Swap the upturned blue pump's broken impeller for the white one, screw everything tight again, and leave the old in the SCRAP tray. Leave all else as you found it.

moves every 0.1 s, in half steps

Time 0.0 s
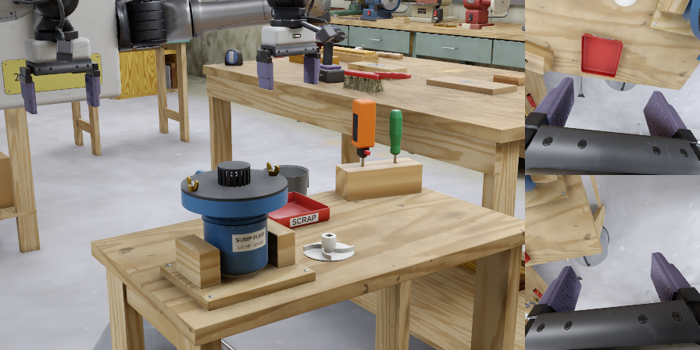C516 R414561560500600500416500446094e338525532 L509562617499600500416500446094e522528696

hold
hold
Re500498500 Le500496500
R500502500e500494500 L500502500e502492501
Re499490497 Le499486502
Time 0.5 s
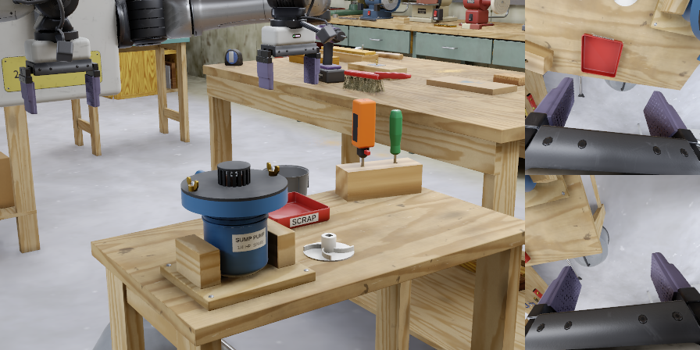C516 R414561560500600500416500446094e338524532 L509562617499600500416500446094e522527696

Re498488499 Le501480503
Re498488499 Le501478503
Re499486497 Le501478503
Re499482497 Le501474503
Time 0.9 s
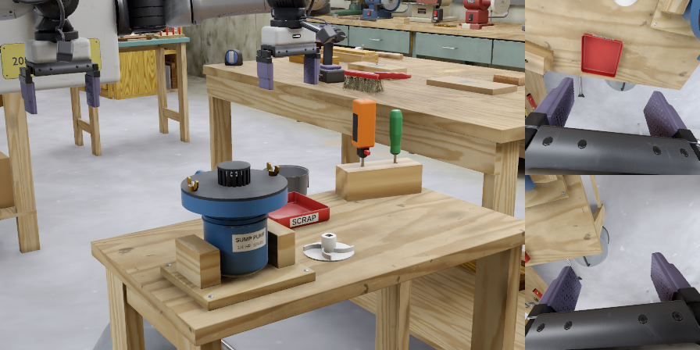C516 R414561560500600500416500446094e338521532 L509562617499600501416500446094e523522697

Re498480499 Le501470503
Re498482499 Le501472503
Re500484500 Le501474503
Re500484500 Le500474500
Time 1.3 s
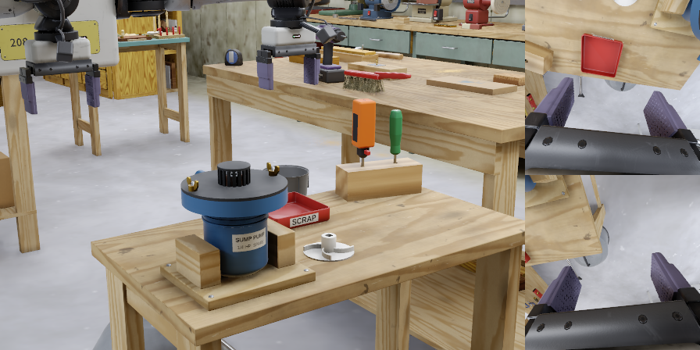C516 R414561560500600500416500446094e338517532 L509562617499600501416500446094e523516697

R500500500e500484500 L500500500e501478498
Re500486500 L500498500e500480500
R500498500e500488500 Le501482498
Re500492500 L500498500e501488498
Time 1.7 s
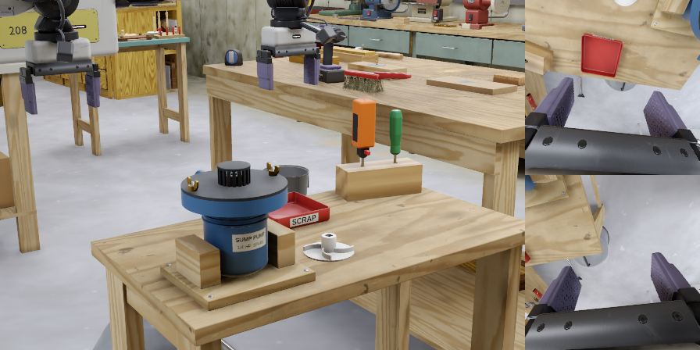C516 R414561560500600500416500446094e338514532 L509562617499600501416500446094e523511697

R500498500
hold
hold
hold
B503500500
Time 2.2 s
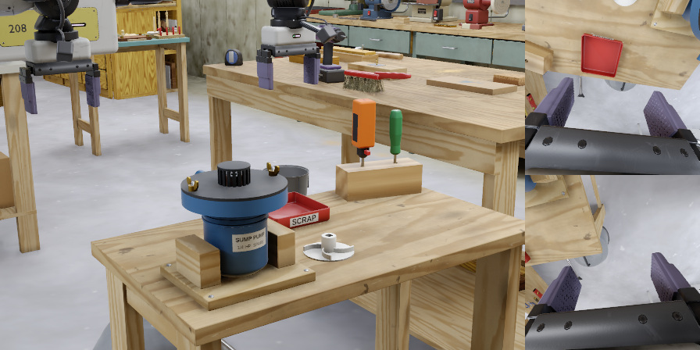C516 R414561560500600500416500446094e338514532 L509562617499600500416500446094e523511697

B514500500
B529500500
B540501500
B542501501
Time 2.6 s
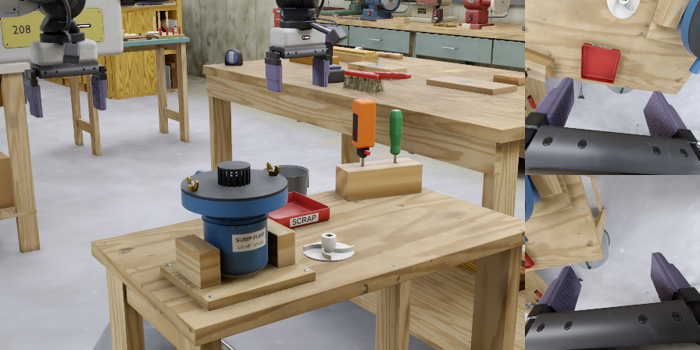C516 R420561551500600500416500446094e344514523 L515562608499600500416500446094e529511688

B533500501
B517500500
hold
hold
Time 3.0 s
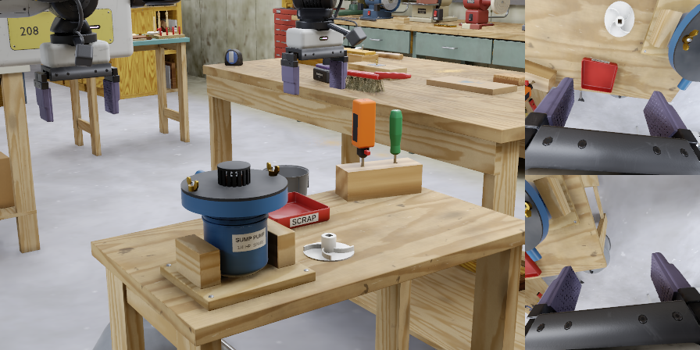C516 R426561543500600500416500446094e349514515 L521561599499600500416500446094e534511680

hold
hold
hold
hold
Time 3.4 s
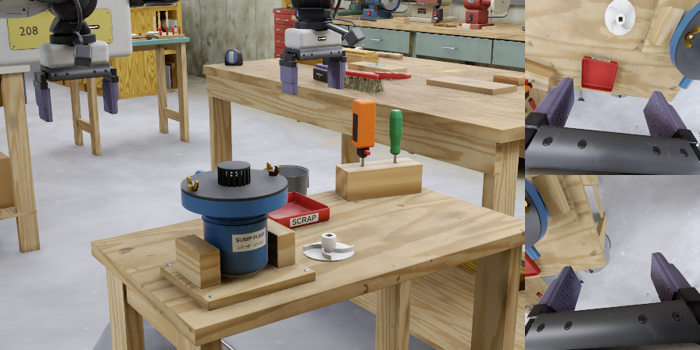C516 R425561544500600500416500446094e349514515 L520562600499600500416500446094e533511681

R513504500500500500460 L497502496500510500460
R530510498500500500460 L496504491500526500460
R555518495500498500460 L495506484500546500460
R578526494 L491508479500564500500
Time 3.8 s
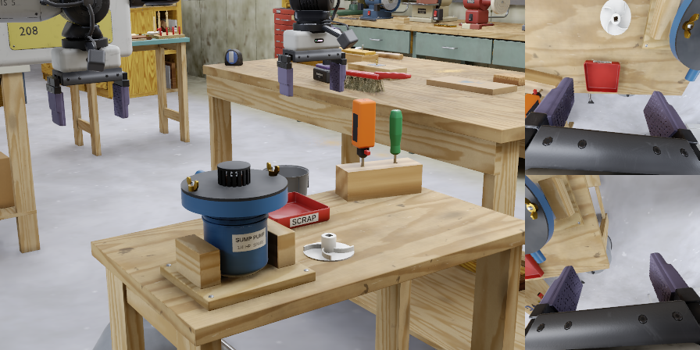C516 R432563543500600500416500446086e355515516 L519562598499600501407499464091e534511678

R594532494500500500460 L489510474500576500460
R603534494500500500465 L487512473500584500460
R605534495 L487512470500590500500e503496470
R598534499499498497500 L487512470498590499500
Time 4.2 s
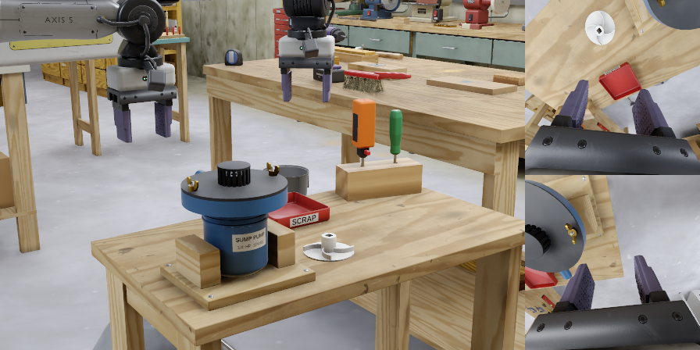C516 R453571542499600501416500446050e375520521 L517565592499600501403499525055e534512671

R584532504 L487512470498588499500
R567530511e566510533 L486514472500588500500
R545528513 L486512472500590500500
R524524511 L487512470500590500500
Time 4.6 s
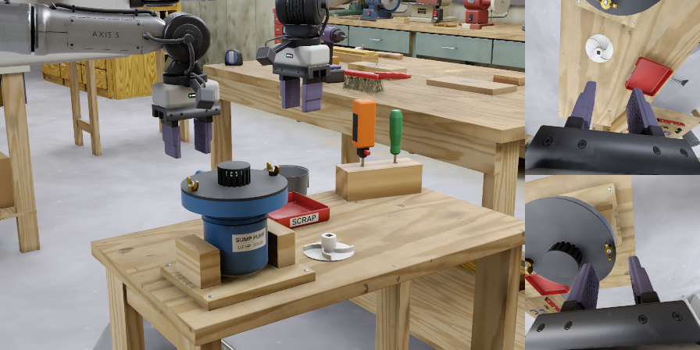C516 R468577544500600500417500445042e389523528 L514568586499600500441499581042e534513664

R509520505 L487512470500588500500e497498467
R502514501 L487512470501588498500
R500506500 L488510471499590497500
L488512471500590500500
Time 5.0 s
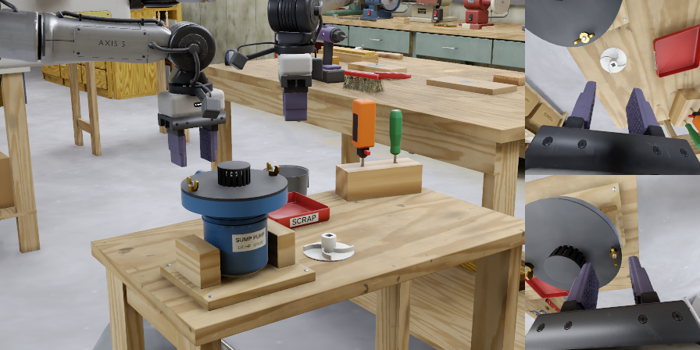C516 R470580545500600500416500445042e390525529 L511570580500600501496499600042e533514657

L486514472500588500500
L485514469500588500500e493502467
R500500500 L484512471500582500500e493496467
L482512470500574500500
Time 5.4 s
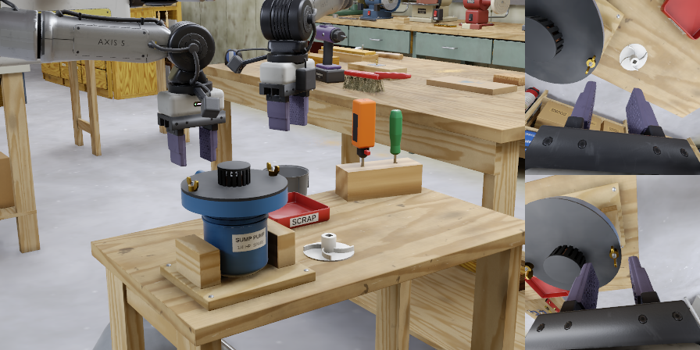C516 R469580545500600500416500445042e390525529 L508573573500600500559500581042e531514650

L477516472500554500500
L473518474500534500500
L478524481500516500500
L485524490
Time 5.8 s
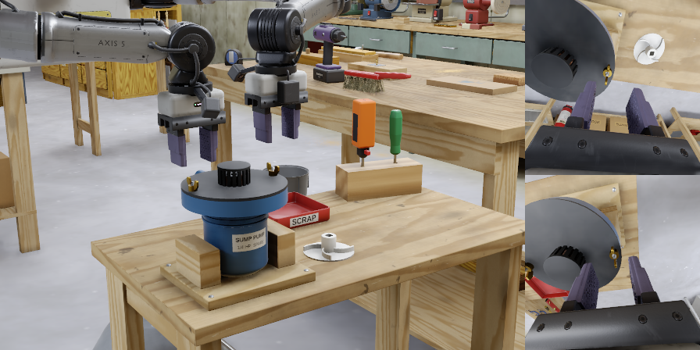C516 R470580544500600500416500445042e390525529 L503578567500600500584500554042e529517643

L493518496
L498514499
hold
hold
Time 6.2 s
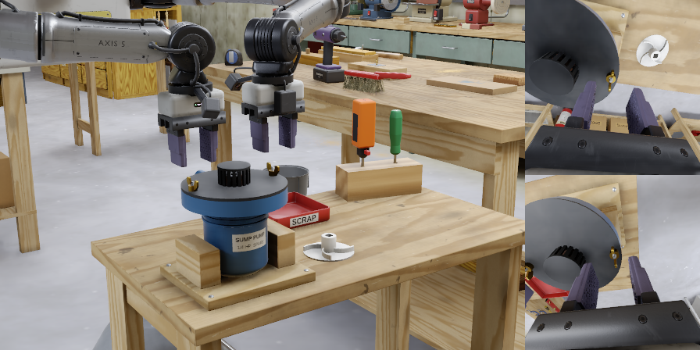C516 R470581545500600500416500445042e390525529 L502581567500600500584500554042e529518642

hold
R500506500499498502500 L500504500
R497514501 L497512501500502500500
R496524503500498500500 L496524500
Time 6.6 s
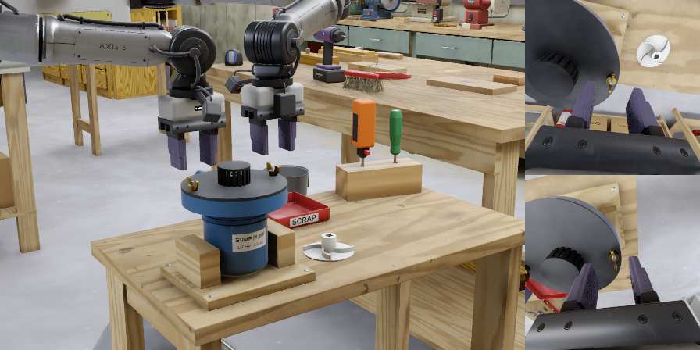C516 R469583545500600500417500444042e390526530 L502582567500600500584500554042e529519642

R495534502 L496534498500502500500
R497538501500498500500 L498538499
R500536500 L499536502
R502526501 L500526500
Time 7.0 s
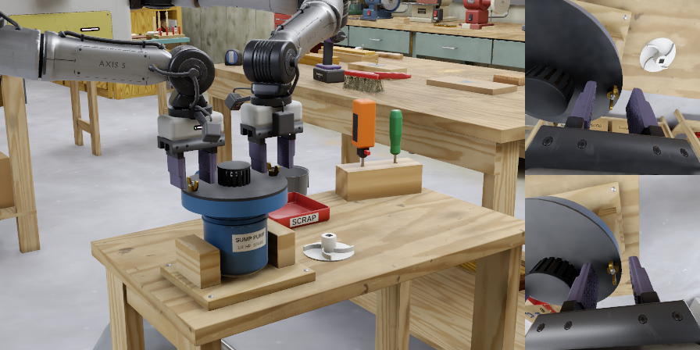C516 R469590545500600500418500443042e390530530 L501590567500600501585500553042e528523641

R500518500 L500516500
L500508500
R500502500
hold
R500500500500500500460 L500498500500500500460
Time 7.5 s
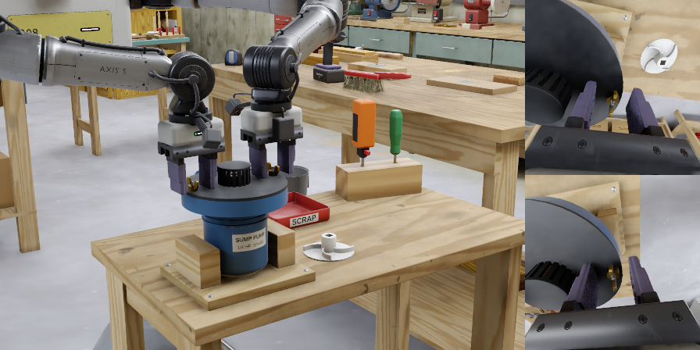C516 R469592545500600500418500443042e390532531 L501592566500600500585500553042e528524640

R500500500500500500460 L500498500500500500460
R500500500500500500460 L500500500500500500460
hold
L500500500500500500460
R500500500500500500467
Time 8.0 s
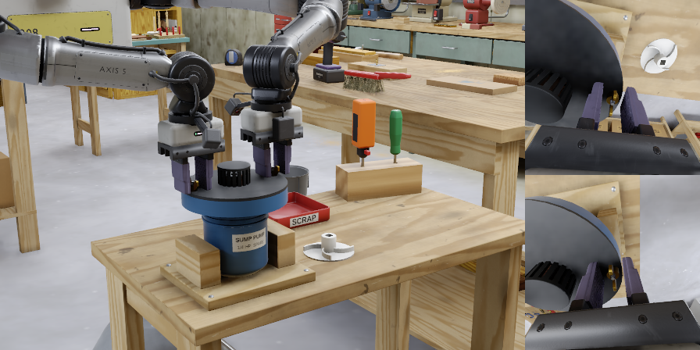C516 R469592545500600500418500443024e390532531 L501592567500600500585500553022e528524640

hold
hold
hold
hold
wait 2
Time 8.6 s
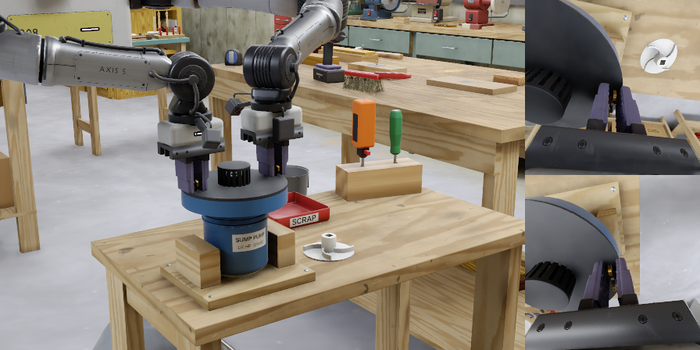C516 R469592545500600500418500443014e390532531 L501592567500600500585500553014e528524640

R502500501500458500500 L501500498498458499500
R502500501500416500500e503488499 L501500498498416499500e500502500
R502500501501400498500 L500500500499400502500
R502498501500400500500 L500500500499400502500
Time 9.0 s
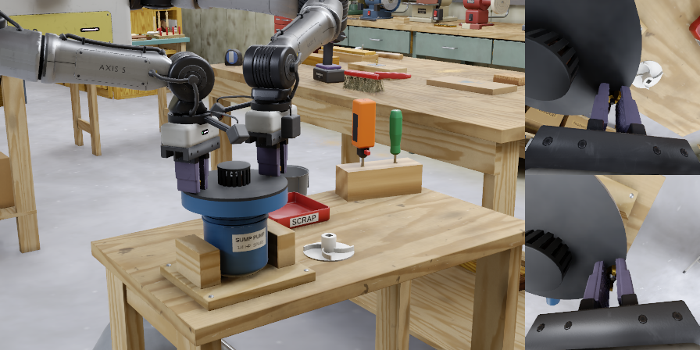C516 R469592545500600500455500411013e390530530 L501592566500600500549500587013e528525641

R502498501500400500500 L500500500499400502500
R502498501500400500500e503490499 L500500500499400502500e499504502
R502498501500400500500 L500500500499398502500
R502498501500402500500 L499500502499400502500
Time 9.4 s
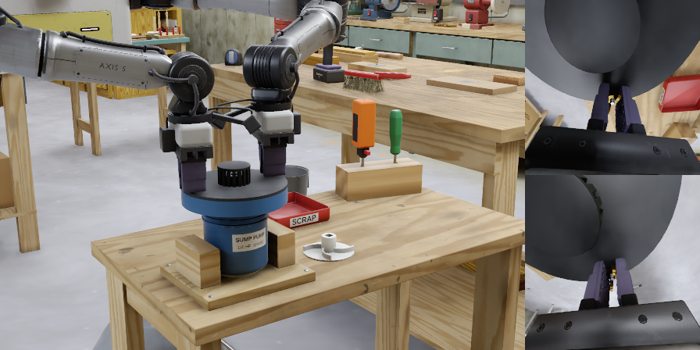C516 R469592545500600500538500407013e390529530 L501592566500600501465500594013e528526641

R502498501500402500500e504490500 L499500502497400501500
R502498501500402500500 L499500502497400501500
R502498501500400500500 L499500502499400502500e501502503
R502498501500400500500 L499500502499398502500
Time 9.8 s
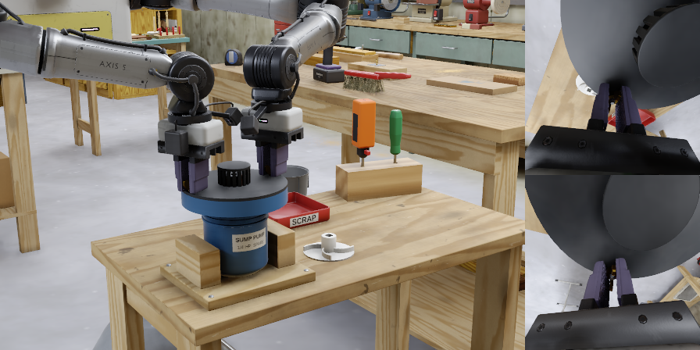C516 R469592545500600500591500459013e390528530 L501592566500600500410500543013e528528642

R502498501500402500500 L499500502499400502500
R502498501500402500500e504488500 L499500502499400502500
R502498501500402500500 L499500502500400500500
R501500503500408500529 L499500502500406500529e499504502
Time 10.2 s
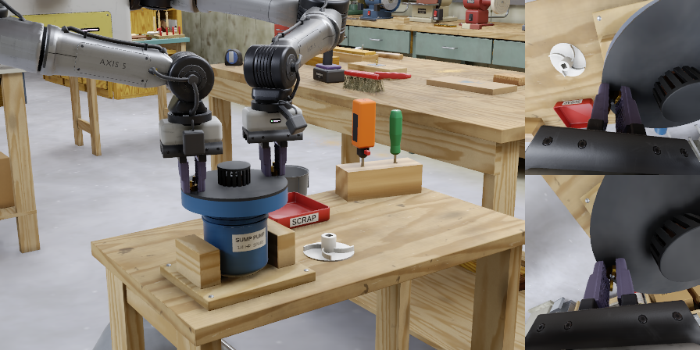C516 R469592545500600500595500531013e391526530 L501592566500600500405500469013e527530642

R501500503500440500500 L499500502500440500500
L499500502500478500500
R501500503500500500500 L499500502500500500500
R500500500500518500500 L499500502500518500500
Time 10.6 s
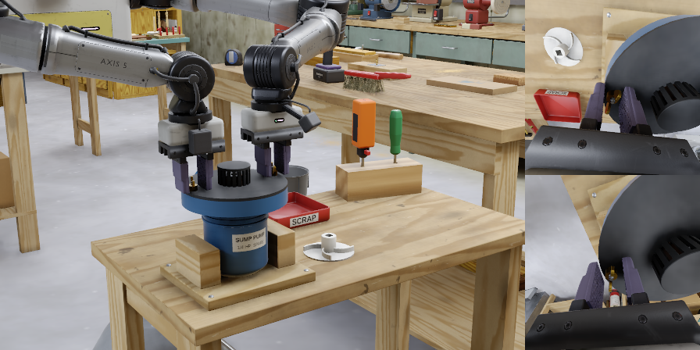C516 R469592545500600500589500545033e391526530 L501592566500600500411500455027e527531642

R499500497500554500500 L500500500500554500500
R499500497500590500500 L500500500500590500500
R498500499500606500500e498504499 L500500500500606500500
R499500502500608500500 L500500500500608500500e502486496
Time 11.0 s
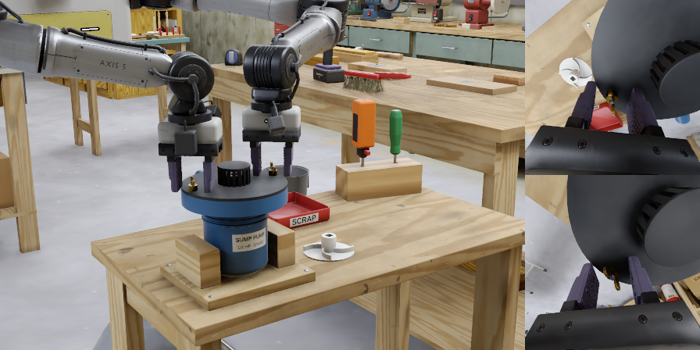C516 R469592545500600500598499480042e391527530 L501592567500600500402500520042e527530642

R500500500500608500500 L500498500501608498500
R500500500502610501500e502502501 L500498500501610498500
R500500500500608500500 L500500500500608500500
R500500500500608500500 L500500500500608500500
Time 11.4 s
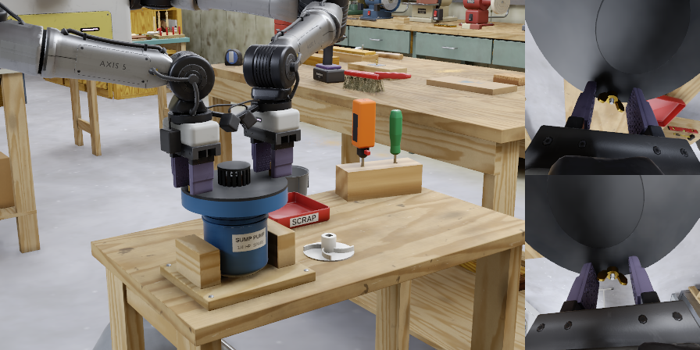C516 R469592545500600500560500420042e391528530 L501592566500600500440500580042e528527642

R500500500500608500500 L500500500501608498500e500488496
R500500500500608500500 L500500500501608498500
R500500500500608500500 L501500498500608500500
R500500500500608500493e500506500 L500500500500608500493
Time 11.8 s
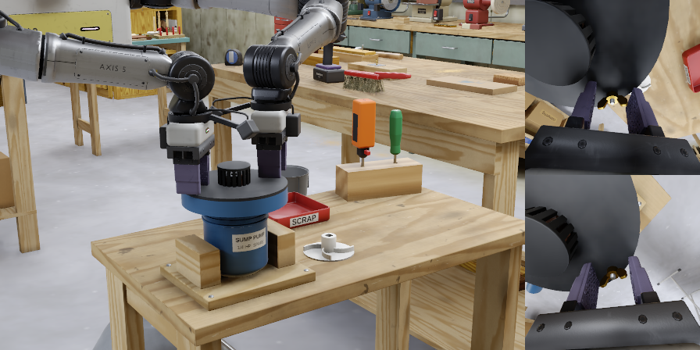C516 R469592545500600500472500404042e390530530 L501592566500600500528500596042e528526641

R499500502500610500500 L500500500501608498500
R500500500500602500460 L500500500501602498460e500488496
R500500500500564500460 L500500500500566500460
R500500500500524500460 L500500500500524500460
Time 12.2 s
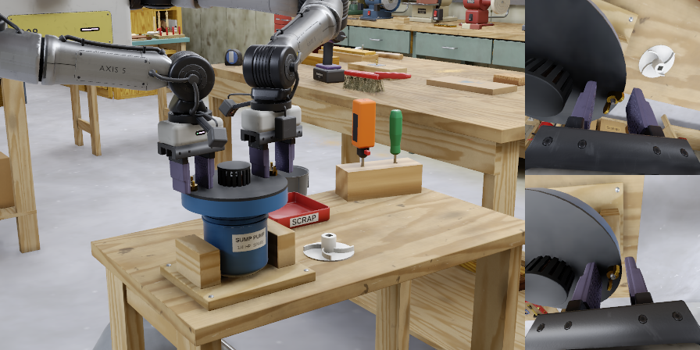C516 R469592545500600500423500437029e390531531 L501592566500600500578500563042e528524640

R500500500500500500467 L502500501500500500500
R500500500500482500500 L500500500500484500500
R501500503500446500500 L500500500500446500462
R502500501500410500500e503488499 L500500500500410500500
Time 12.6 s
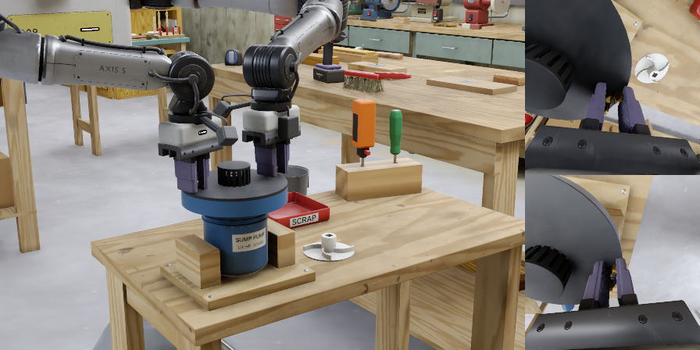C516 R469592545500600500443500418013e390531530 L501592566500600500557500582016e528524641

R502500501500394500500 L500500500499394502500
R501500503500392500500 L500500500499390502500e501502503
R501500503500392500500 L500500500500392500500
R501500503500390500500e504490500 L500500500500392500500
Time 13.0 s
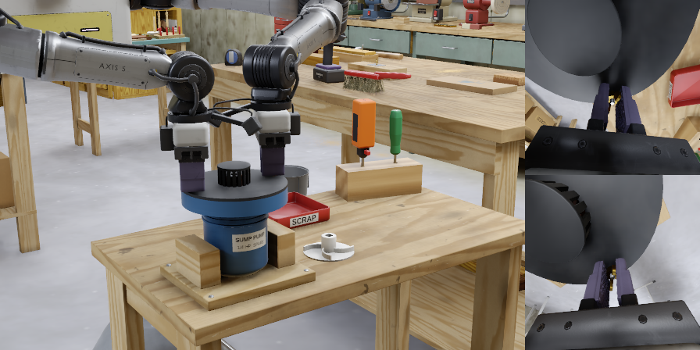C516 R469592545500600500522500402013e390529530 L501592566500600500478500598013e528526641

R501500503500390500500 L500500500499392502500
R501500503500392500500 L500500500499392502500
R501500503500392500500e504490500 L499500502497392501500
R501500503500390500500 L499500502497390501500
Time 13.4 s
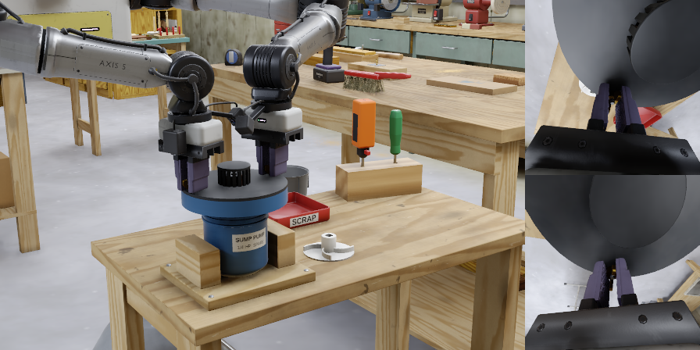C516 R469592545500600500587500450013e390527530 L501592566500600500413500550013e528528641

R501500503500392500500 L499500502499390502500e501502503
R501500503500392500500 L499500502499392502500
R501500503500392500500 L499500502499392502500
R501500503500400500500e500492500 L499500502499400502500
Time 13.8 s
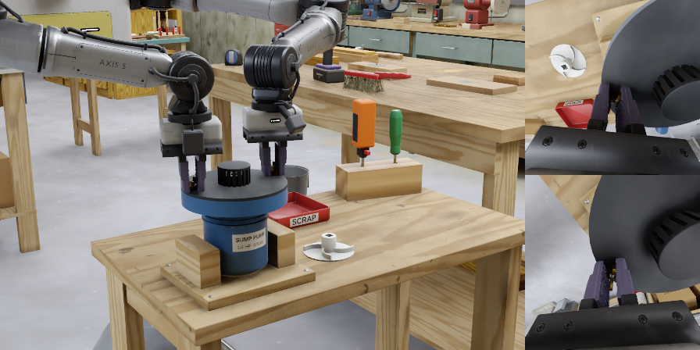C516 R469592545500600500596500530013e391527530 L501592566500600500405500470013e527530642

R501500503500438500500 L499500502500438500500
R501500503500478500500 L499500502500478500500
hold
hold
R501500503500500500529 L499500502500500500529
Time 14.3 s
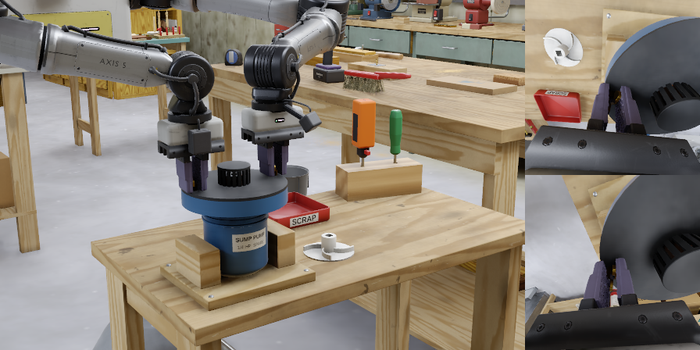C516 R469592545500600500588500547013e391526530 L501592566500600500412500453013e527531642

R501500503500498500500 L499500502500498500500
R501500503500504500500 L499500502500504500500
R501500503500518500500 L499500502500518500500
R501500503500554500500 L499500502500554500500
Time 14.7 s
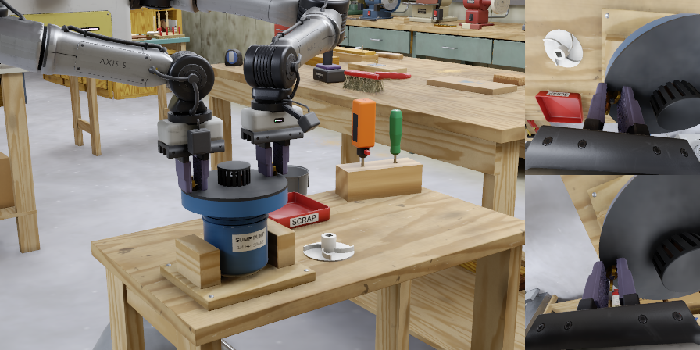C516 R469592545500600500590500543020e391526530 L501592566500600500409500458023e527531642

R500500500500590500500e500502500 L499500502500588500500
R499500497500606500500 L500500500500604500500
R499500497500610500500 L500500500501608498500e502484496
R498500499500610500500 L500498500501608498500
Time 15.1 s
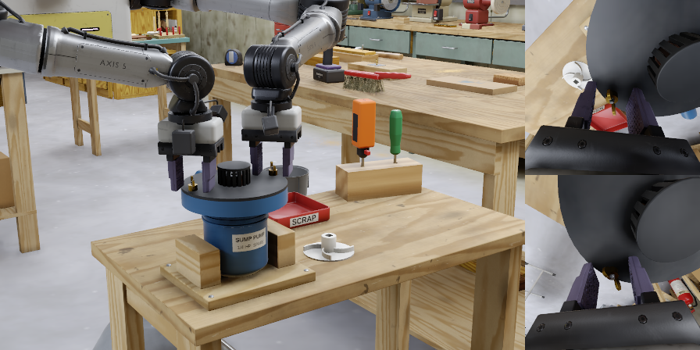C516 R469592545500600500595500470042e391527530 L501592567500600500405500530042e528529642

R500500500500608500500e500502500 L501498498500610500500
R500500500500608500500 L500500500500610500500
R500500500500608500500 L500500500501608498500
R500500500500608500500e497508501 L500500500501608498500
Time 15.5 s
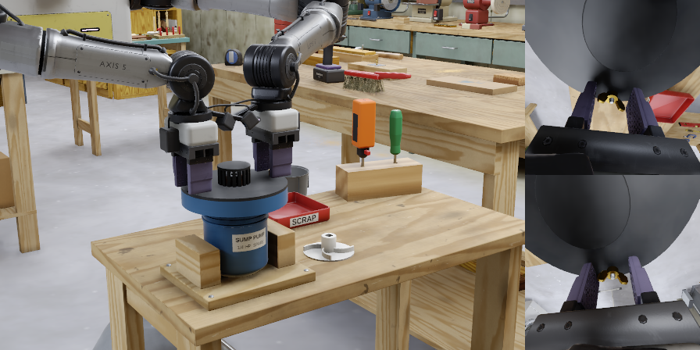C516 R469592545500600500552500414042e390528530 L501592566500600500449500586042e528527641

R500500500500608500500 L500500500500608500500
R500500500500608500500e500504500 L500500500500608500500e499490497
R500500500500608500493 L502500501501608498493
R500500500500610500500 L500500500501608498500
